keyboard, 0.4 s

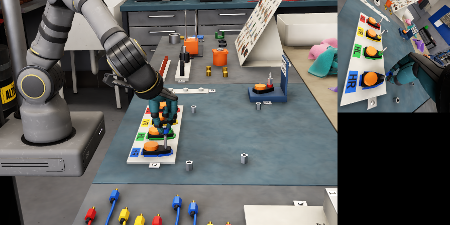R -24 399 924, 0 100 0, 70 0 71, 4, tips 13 28 105, 13 52 106, 6 38 52. Base. Camera 469, -1 37 93, 100 4 0

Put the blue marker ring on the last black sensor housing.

> f22 x4
